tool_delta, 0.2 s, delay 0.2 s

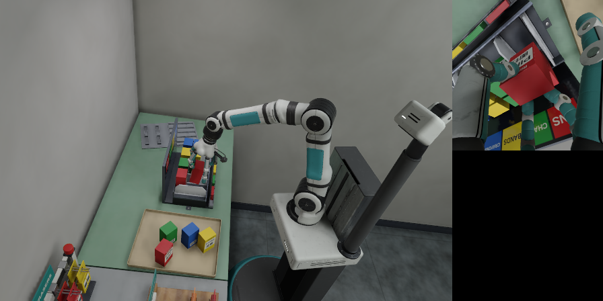R 13 1012 1057, -19 98 1, -98 -19 4, 46, tips 0 -31 147, 89 -29 145, 18 25 146, -18 25 147, -89 -29 145. Base. Camera 1228, 9 65 75, 99 -13 0

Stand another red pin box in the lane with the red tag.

R499499529500500502485t500505498i502500500m499497499r503493497l498499499 B500500500
